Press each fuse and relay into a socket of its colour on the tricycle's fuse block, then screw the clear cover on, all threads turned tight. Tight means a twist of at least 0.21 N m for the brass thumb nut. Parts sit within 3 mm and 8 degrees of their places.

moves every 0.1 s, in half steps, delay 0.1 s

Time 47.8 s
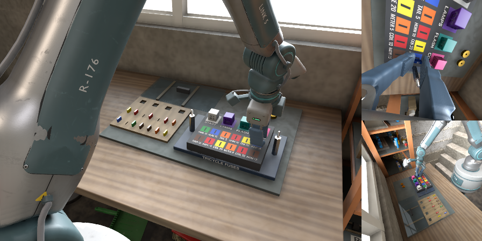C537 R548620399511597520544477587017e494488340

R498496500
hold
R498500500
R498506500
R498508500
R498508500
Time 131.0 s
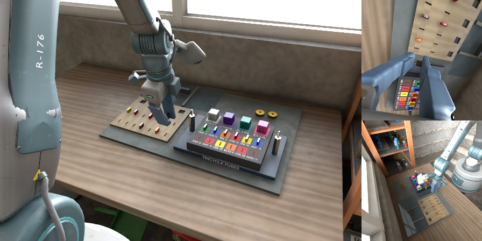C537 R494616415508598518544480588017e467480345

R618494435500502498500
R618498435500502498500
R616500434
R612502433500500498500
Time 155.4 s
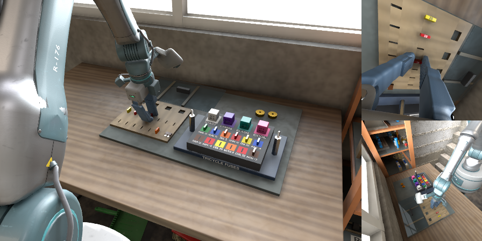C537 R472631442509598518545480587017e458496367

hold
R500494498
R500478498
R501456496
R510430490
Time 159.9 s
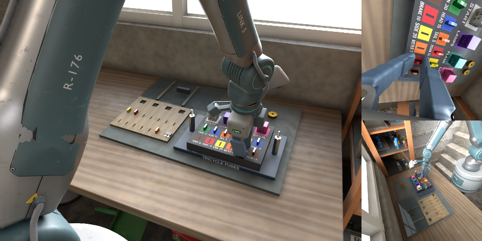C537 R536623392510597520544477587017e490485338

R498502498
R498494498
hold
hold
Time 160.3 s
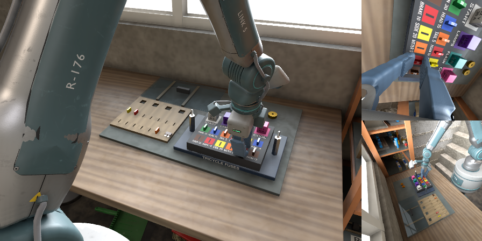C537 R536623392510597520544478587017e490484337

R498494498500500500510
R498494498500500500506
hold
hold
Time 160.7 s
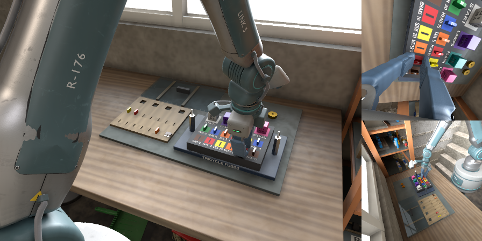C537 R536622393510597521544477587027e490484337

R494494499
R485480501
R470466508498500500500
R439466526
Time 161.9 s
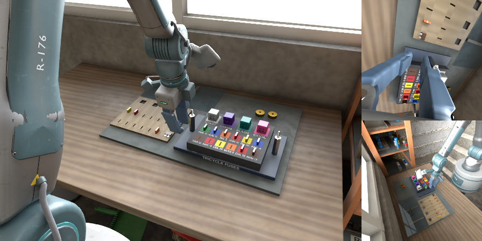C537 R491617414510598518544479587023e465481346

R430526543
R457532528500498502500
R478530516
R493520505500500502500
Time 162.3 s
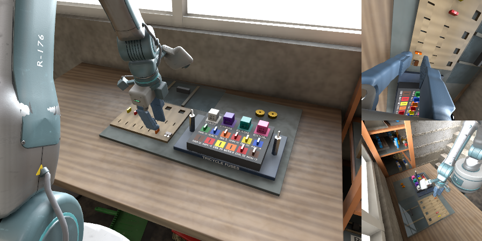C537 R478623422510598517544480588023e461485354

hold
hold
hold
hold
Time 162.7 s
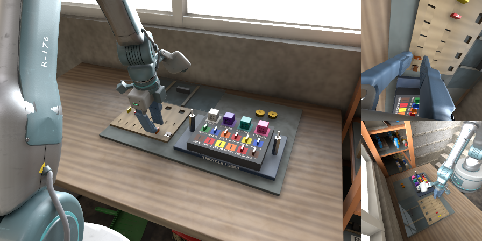C537 R478625423509598517544480587023e461486355

hold
R502498498
hold
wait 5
R502510500
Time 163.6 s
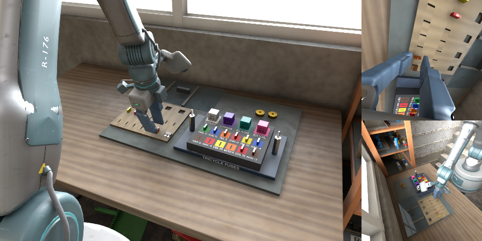C537 R478625423509598517544480587023e461486355

R504524501
R504528503
R502520500
R500510498
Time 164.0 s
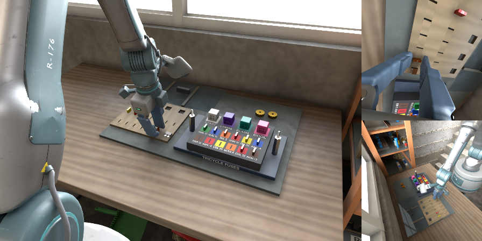C537 R479630424509598517544481587023e462489358

R499504496
R499500496
R499498496500500500477
hold
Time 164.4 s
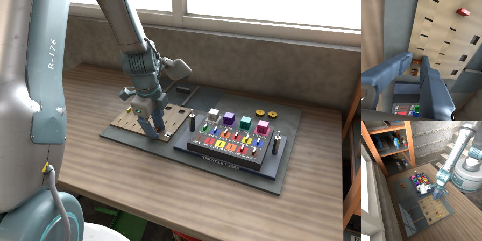C537 R478631423509598517544480587023e462489359

hold
hold
hold
hold
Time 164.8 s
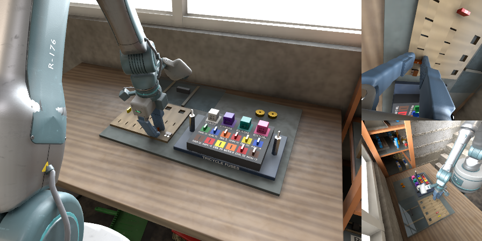C537 R478631423509598517544480587017e462489359

R500494498
R500480498
R503462496
R519444488502500500500
R539436478
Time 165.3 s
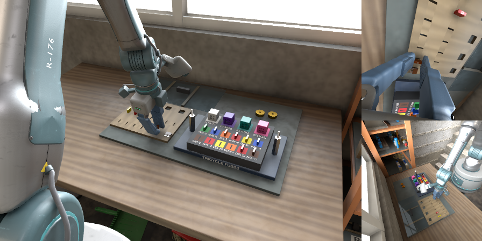C537 R479626423509598517544480587017e462486354

R567444461
R591460447
R604476440500500498500
R609486439
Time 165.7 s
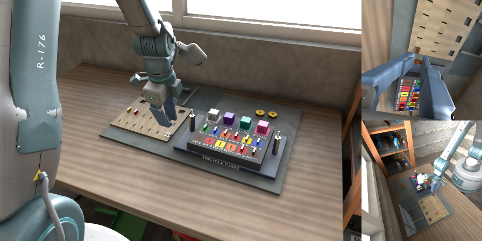C537 R494616415508598518544480587017e469480344

R605494438500500498500
R602500440
R591504447500500498500
R581504455
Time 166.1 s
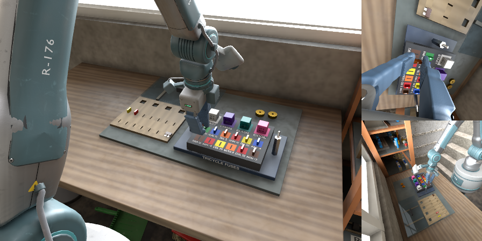C537 R515615403509598519544479587017e478480338

R565506462501500496500
R552510468
R531514480
R514518491
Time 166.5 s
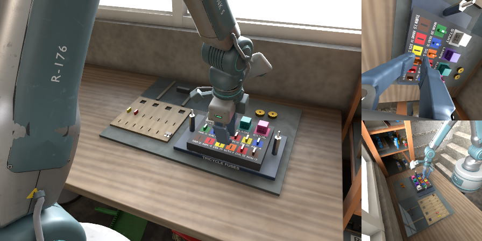C537 R528618396510598520544478587017e484482337

R503512496
hold
hold
hold
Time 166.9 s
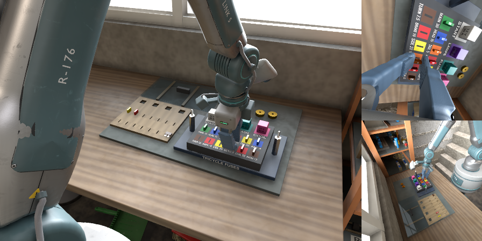C537 R530620396510598519544478587017e485482338

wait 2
R498498500
R496498499
R496498499502500500500
hold
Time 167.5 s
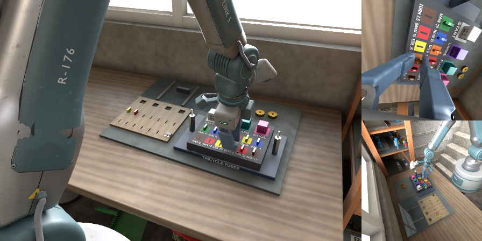C537 R529620396510598520544478587017e485482338

hold
hold
R498500500
R500504500
R500506500
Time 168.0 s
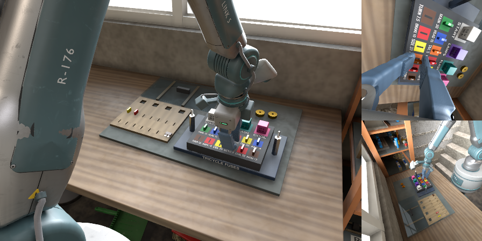C537 R529620396510597520544478587017e485483338

R498508498
R498516498
R498526498
R498532498
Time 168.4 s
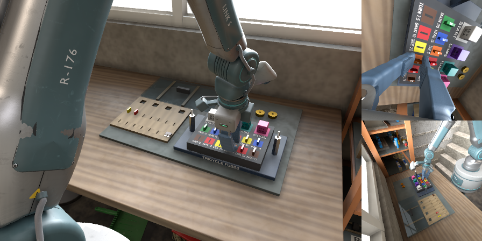C537 R530622396510597520544477587017e486484339

R498536498
hold
R498532498500500502500
R498520498
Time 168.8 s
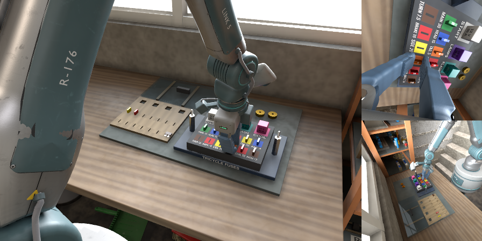C537 R530623396510597521544477587017e487484340

R498510498
R498500498
R498494498
R498492498
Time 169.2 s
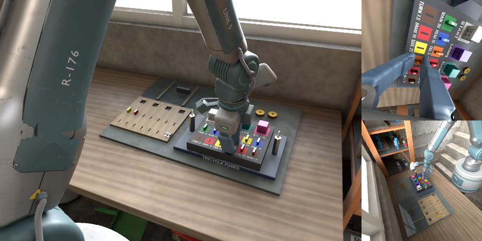C537 R530623396509597520544478587017e487484339

hold
hold
R498492498500500500510
R498492498500500500506
hold
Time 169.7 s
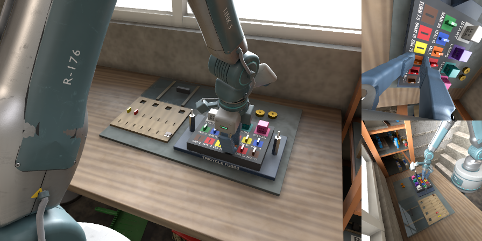C537 R530623396509597521544477587019e486483339

hold
hold
hold
R494488499
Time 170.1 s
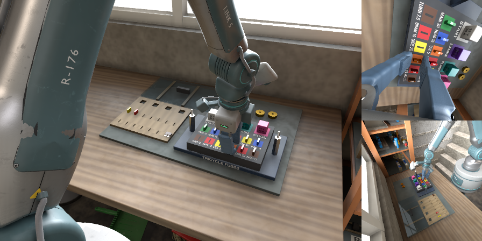C537 R530622396509597521544477587023e486483339

R491464496
R474446507
R445440527498500500500
R418452550
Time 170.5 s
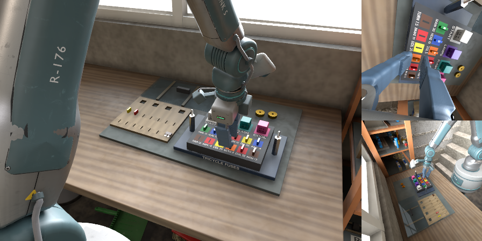C537 R524613398509597520544478587023e480479335

R400466567
R393482574
R388490577
R388496577
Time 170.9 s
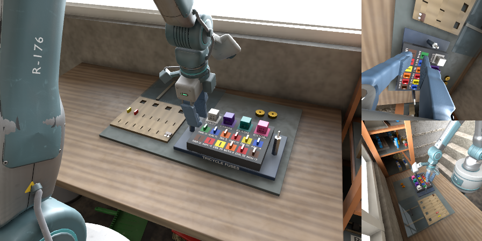C537 R503609412510598519544478587023e469478339

R390498577500500502500
R390500577
R390498577
R390502577
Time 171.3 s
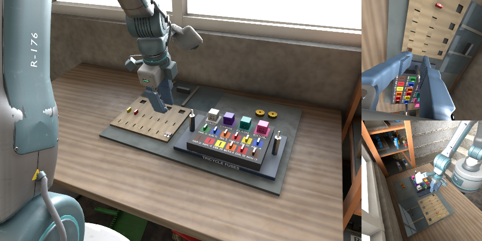C537 R480609428510598518544479587023e460481347

R392508578
R401520575500500502500
R412532570
R431542557
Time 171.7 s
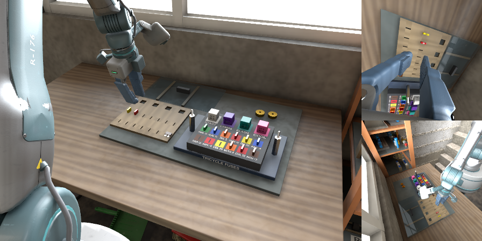C537 R459612443510598518545480587023e451488359

R454550544
R475550530502498502500
R490546516
R499530506
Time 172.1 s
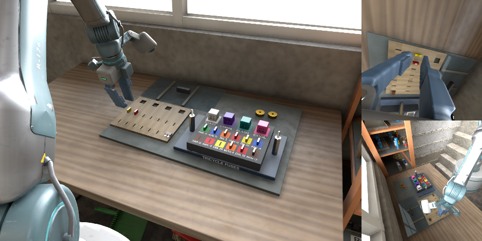C537 R452623450509598517544481588023e448496368

R502512500
R502500498500500500500
hold
hold
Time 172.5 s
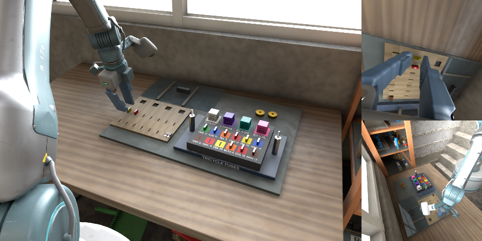C537 R452625451509598517544481588023e448497369

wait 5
R503496496
hold
hold
hold
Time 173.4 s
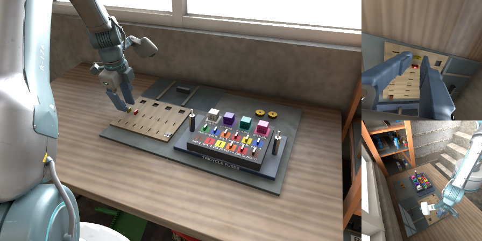C537 R453625450509598517544481588023e448497369

R502510498
R504524501
R504528503
R502520502
R500510498
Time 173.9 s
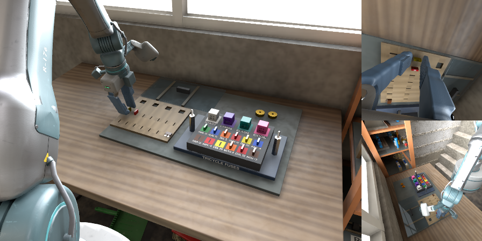C537 R453629451509598517544481588023e449500372

R499502494
hold
R499496496500500500477
hold
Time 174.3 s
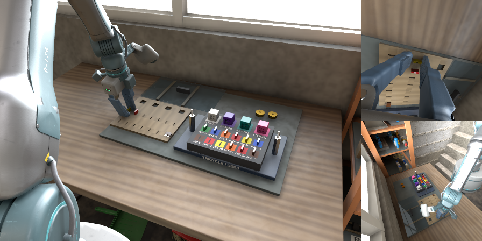C537 R453630451509598517544481588023e448500372

hold
hold
R500498498
hold
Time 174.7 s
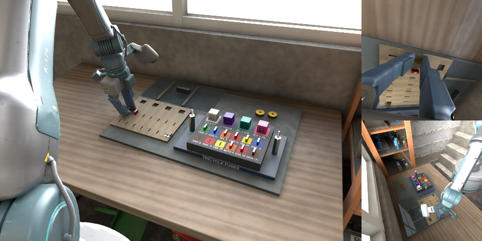C537 R453631451509598517544481588017e448500372

R500494498
R502478498
R503456495
R515430487
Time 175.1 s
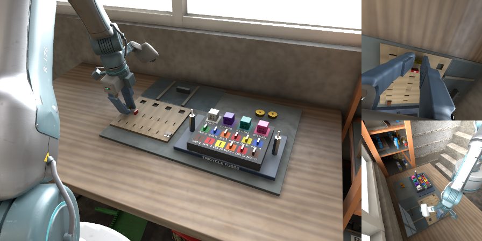C537 R453627451509598517544481588017e448498370

R530414476502500500500
R558414455
R581430435
R598454422
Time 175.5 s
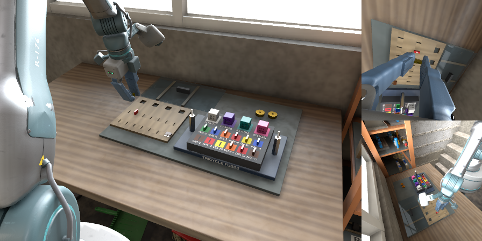C537 R464611443508598519544480587017e454487358

R605474418
R607488416500500498500
R607494416
R608498414
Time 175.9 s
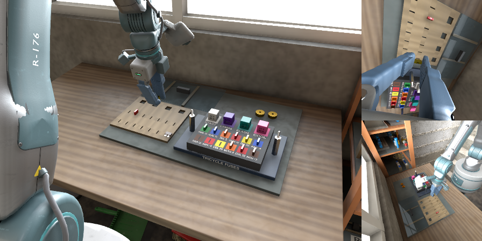C537 R486608427509598519544479587017e463480346

R608500414
R607502416500502498500
R603506419
R593516425
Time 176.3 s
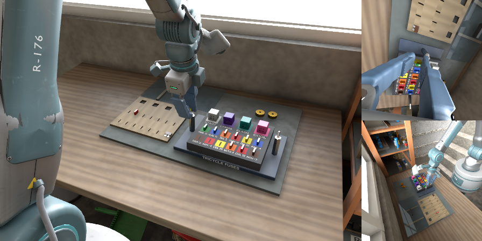C537 R508608410509598520544478587017e471478338

R581524435
R564534450
R544540464500500498500
R523540480
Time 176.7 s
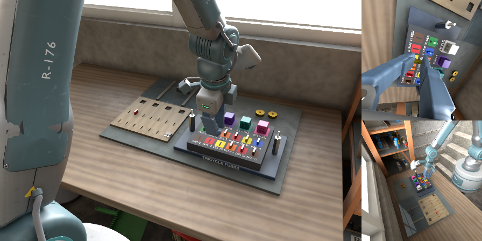C537 R522615400509598520544478587017e480480337

R508532491
R500516498
R498504500
hold
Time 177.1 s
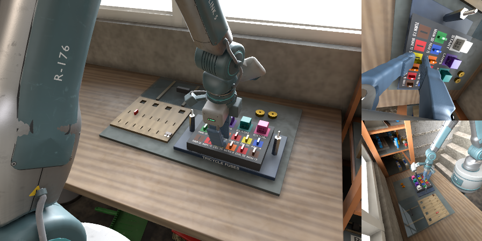C537 R523620399510598520544478587017e482482339

hold
hold
hold
R498498500
R496498501
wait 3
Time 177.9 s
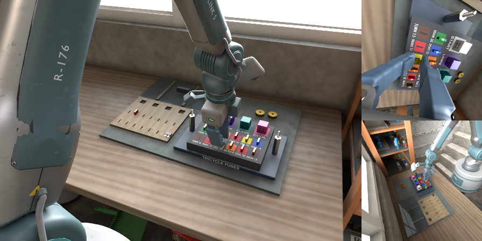C537 R523620399510598520544478587017e482482339

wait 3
R500500498
R500504498
R500506498
R498508498
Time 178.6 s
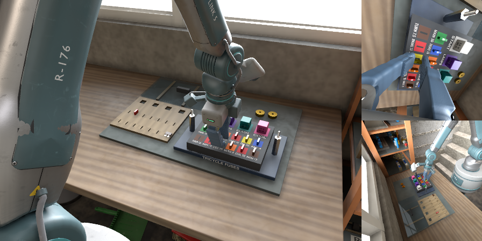C537 R523621399510598520544478587017e482482340

R500514498
R498524498
R500532498
R500536498
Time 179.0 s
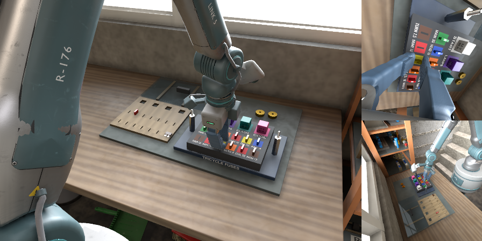C537 R523623399510598520544478587017e483483341

R498534498
R498532498
R498520498
R498508498
